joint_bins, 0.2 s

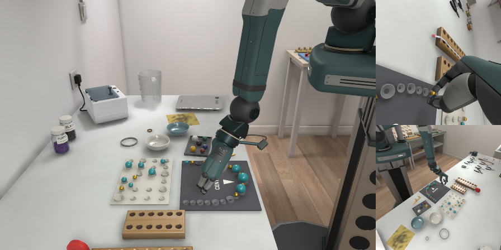R joints -54 60 112 -30 -34, 367 410 56, 32 -13 -94, 17 98 -7, 2, tips 15 35 124, 16 59 125, 7 44 68. Torso joints 769. Camera 172 1036 570, 33 -83 -44, -93 -36 -1

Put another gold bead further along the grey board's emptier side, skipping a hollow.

118 130 142 113 113 0 128 128 128 128 128 128 128 128 128 128
